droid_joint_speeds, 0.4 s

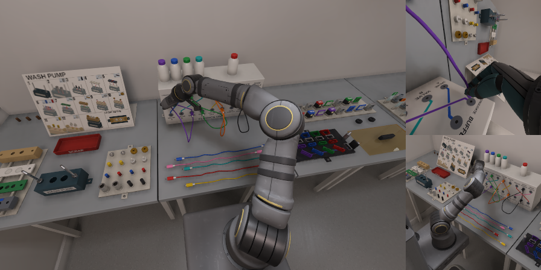R joints 33 50 69 85 -29 33 -91, 604 191 177, 68 0 -73, -19 97 -17, 0, tips 12 31 105, 15 45 106, 6 37 54. Torso joints 569. Base. Head -10 51. Camera 15 146 676, 62 -11 -78, -17 -98 0

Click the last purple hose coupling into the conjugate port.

[0.02, -0.01, 0.01, 0.02, 0.00, -0.01, 0.00, 1.00, 0.000, 0.000, 0.000, 0.000, 0.000, 0.000, 0.000, 0.000, 0.004, 0.000, 0.000, 0.000, 0.000, 0.00, 0.00]
